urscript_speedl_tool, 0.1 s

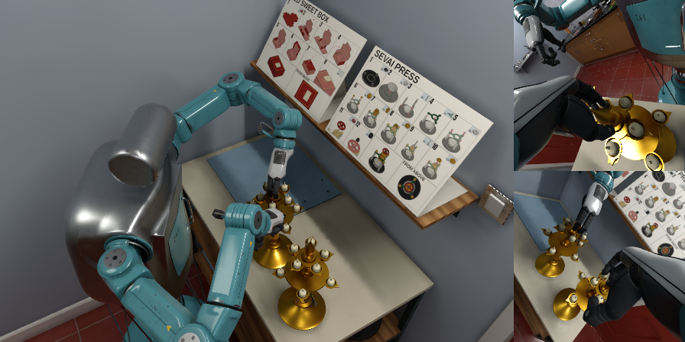R 25 937 681, 0 100 0, 66 0 75, 30, tips 15 15 107, 16 78 107, 6 43 74. L 51 999 921, 0 100 -1, 19 1 98, 39, tips 15 -19 125, 24 -73 125, 6 -73 126. Base. Camera 1347, 0 71 71, 100 1 0

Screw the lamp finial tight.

speedl(in_tool([0.000, 0.000, 0.000, 0.00, 0.00, 0.00]), a=5) # right
rq_move(174) # right
set_thumb([0.000, 0.000, 0.000]) # right
set_index([0.000, 0.000, 0.000]) # right
set_middle([0.000, 0.000, 0.000]) # right
speedl(in_tool([0.000, 0.007, -0.164, 0.00, 0.00, -0.05]), a=5) # left
rq_move(151) # left
set_thumb([0.000, 0.000, 0.000]) # left
set_index([0.000, 0.000, 0.000]) # left
set_middle([0.000, 0.000, 0.000]) # left
set_base([0.000, 0.000, 0.00])
